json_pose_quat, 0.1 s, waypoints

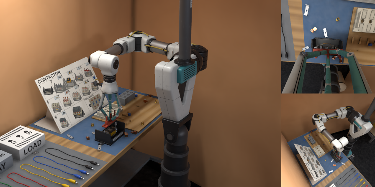R 333 92 927, 0 -1 -100, -34 -94 1, 8, tips 0 -10 199, 9 5 199, -10 6 200. Base. Camera -805 1456 1886, 52 -74 -42, -81 -58 2
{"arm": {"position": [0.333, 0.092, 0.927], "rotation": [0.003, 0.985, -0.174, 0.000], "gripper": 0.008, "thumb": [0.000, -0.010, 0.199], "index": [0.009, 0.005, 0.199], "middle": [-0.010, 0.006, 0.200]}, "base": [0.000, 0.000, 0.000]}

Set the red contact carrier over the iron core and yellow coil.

{"arm": {"position": [0.331, 0.098, 0.914], "rotation": [0.000, 0.980, -0.198, 0.003], "gripper": 0.000, "thumb": [0.000, -0.002, 0.196], "index": [-0.002, -0.001, 0.194], "middle": [0.003, -0.002, 0.195]}}
